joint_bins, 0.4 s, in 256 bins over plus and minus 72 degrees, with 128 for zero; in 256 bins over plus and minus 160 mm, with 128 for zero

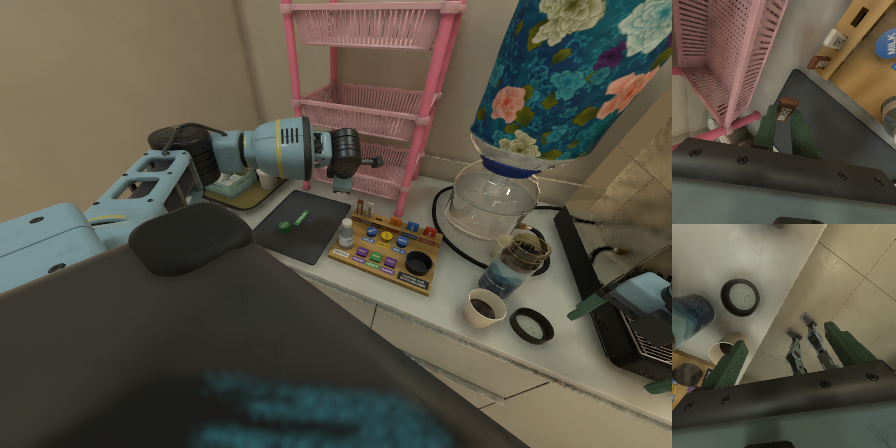R joints 89 43 -77 102 86 -98 92, 450 -216 161, 0 0 -100, -56 -83 0, 100. L joints 95 57 -92 100 52 -82 -11, 551 401 163, 47 36 -80, -70 -41 -59, 19. Torso joints 519. Base. Head 38 43. Camera 74 52 548, 57 45 -68, 62 -78 0

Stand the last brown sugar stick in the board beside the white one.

128 128 128 128 128 128 128 232 126 112 140 112 137 118 168 39 128 128 128 128 128 128
